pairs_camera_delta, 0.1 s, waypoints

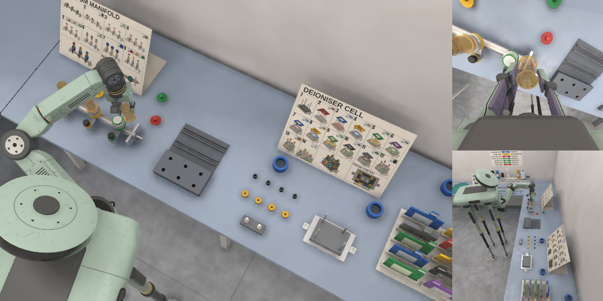R -358 -150 1787, 2 39 92, 100 7 -6, 36. Base. Camera 1771, -2 -40 -92

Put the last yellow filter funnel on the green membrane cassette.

position x=-46 y=+4 z=+13 rotation rx=-0.2 ry=-0.4 rz=-0.2 grip=-5 | base forward=+0 left=+0 turn_left=+0.0
